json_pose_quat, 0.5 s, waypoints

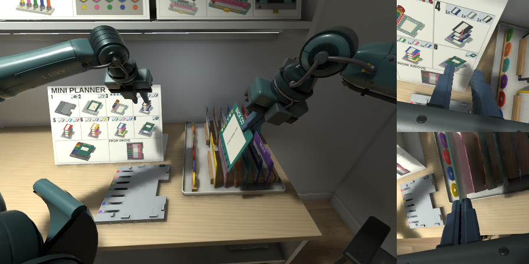R 470 98 262, 16 47 -87, 47 -81 -35, 1. L 466 442 264, 51 30 -81, 51 -86 0, 24. Base. Head 28 35. Camera 107 41 490, 72 38 -57, 47 -88 0
{"right": {"position": [0.470, 0.098, 0.262], "rotation": [0.215, -0.942, -0.218, -0.137], "gripper": 0.001}, "left": {"position": [0.466, 0.442, 0.264], "rotation": [0.080, -0.917, -0.250, -0.300], "gripper": 0.024}, "base": [0.000, 0.000, 0.000], "head": [0.488, 0.612]}

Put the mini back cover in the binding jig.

{"right": {"position": [0.375, 0.194, 0.186], "rotation": [0.470, -0.868, -0.150, -0.047], "gripper": 0.000}, "left": {"position": [0.466, 0.441, 0.265]}, "head": [0.486, 0.613]}
